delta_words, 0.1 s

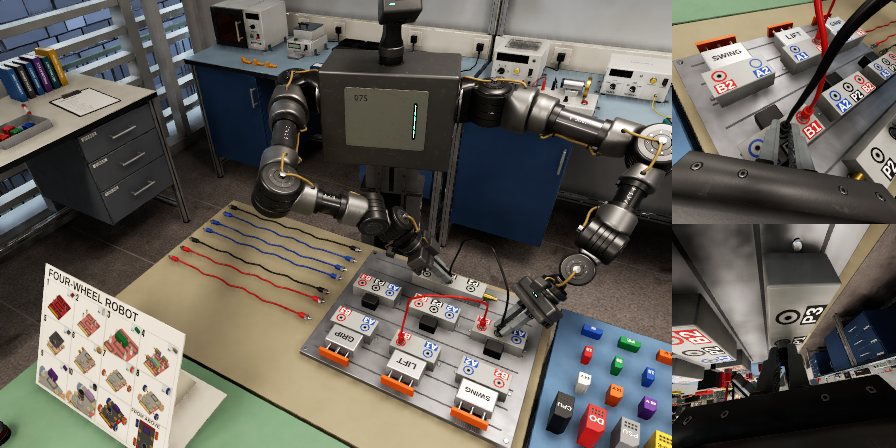R 253 868 859, 68 71 -17, 25 0 97, 12. L 353 869 684, -71 68 -19, -26 0 96, 13. Base. Camera 940, -3 62 78, 100 4 0

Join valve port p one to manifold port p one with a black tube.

R left 1 up 3 tipaway 0 open 12 L left 1 up 3 tipaway 0 open 11
